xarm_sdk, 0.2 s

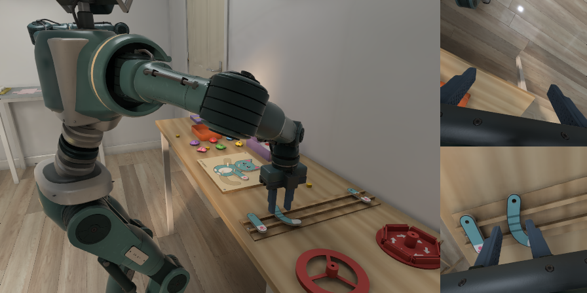R 316 -449 39, -1 1 -100, 94 -34 -1, 37. L 309 460 267, 0 0 -100, 0 100 0, 110. Base. Camera -223 -841 469, 60 71 -37, 77 -64 1
right.set_servo_cartesian([316.4, -448.6, 39.2, -179.5, -0.4, 70.3])
right.set_gripper_position(284)
left.set_servo_cartesian([308.6, 460.2, 267.1, 180.0, 0.0, -180.0])
left.set_gripper_position(850)
base.move(0.0, 0.0, 0.0)

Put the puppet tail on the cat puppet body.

right.set_servo_cartesian([316.9, -449.5, 29.2, -179.6, -0.4, 69.8])
base.move(-0.2, -0.1, 0.0)
